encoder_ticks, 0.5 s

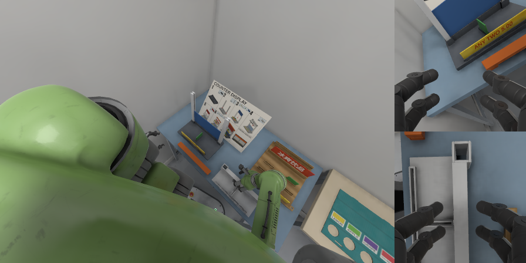R joints -6 -56 61 88 47 -105 55, 315 -111 70, 7 25 -96, 96 -28 0, 42, tips 18 -29 147, 18 29 146, -18 29 146, -18 -29 147. L joints 93 -30 33 90 111 -140 10, 270 401 127, 82 -25 -52, -52 -70 -49, 57, tips 19 36 146, 18 -36 146, -18 -36 147, -18 36 146. Torso joints 816. Base. Camera 88 33 835, 43 24 -87, 49 -87 0
1981,1411,2740,3049,2587,850,2678,42,18,-29,147,18,29,146,-18,29,146,-18,-29,147,3110,1705,2424,3068,3316,461,2164,57,19,36,146,18,-36,146,-18,-36,147,-18,36,146,816,0,0,2048

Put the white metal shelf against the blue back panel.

1980,1435,2708,3020,2565,898,2648,42,18,-29,147,18,29,146,-18,29,147,-18,-29,147,3109,1705,2426,3050,3301,477,2139,57,19,36,146,18,-36,146,-18,-36,147,-18,36,146,823,0,0,2048
